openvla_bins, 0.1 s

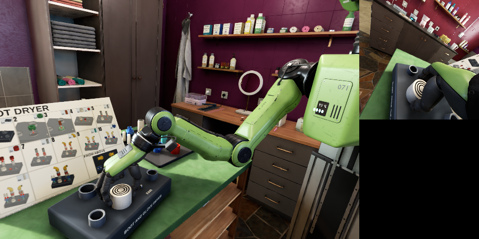R -154 200 509, -9 96 28, -88 6 -48, 45, tips 15 15 124, 24 75 125, 5 75 124, -10 43 56. Base. Camera 431, 7 -95 -30

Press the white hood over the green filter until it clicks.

128 126 127 128 128 128 80 128 128 128 128 128 128 128 128 128 128 128 128 128 128 128
